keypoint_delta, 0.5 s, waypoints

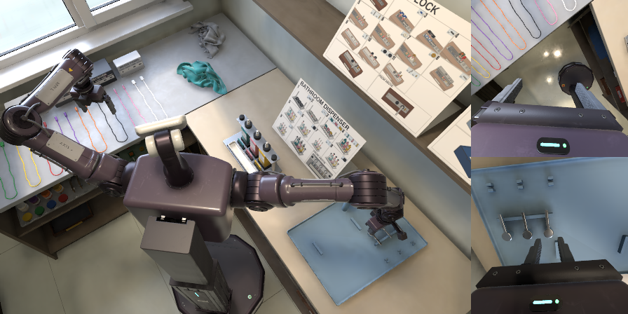R 471 1326 449, 0 100 0, -87 0 -50, 33. L -602 1010 846, 0 100 0, 99 0 -13, 110. Base. Camera 2190, -5 86 52, 100 6 0

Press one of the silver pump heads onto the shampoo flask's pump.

R501524498501501500501501501 L499500500 B500500500
